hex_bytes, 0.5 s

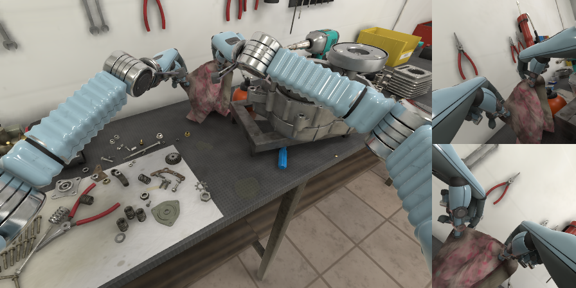R 9 263 659, -3 90 43, -36 -41 84, 0, tips 17 83 125, 18 95 128, 6 70 80, -10 65 58, -22 62 51. L -89 290 614, 37 89 29, 1 30 -95, 0, tips 17 -81 126, 18 -96 128, 6 -64 78, -9 -62 102, -21 -61 53. Head -19 41. Camera 1357, 0 66 75, 100 0 0

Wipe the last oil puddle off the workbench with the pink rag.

8CE51F8F79AB7787ADFFF8008008008008008008008008008008008008008008007E1AB2AC74EA84C71BFFF8008008008008008008008008007FF85D75E800800800800800
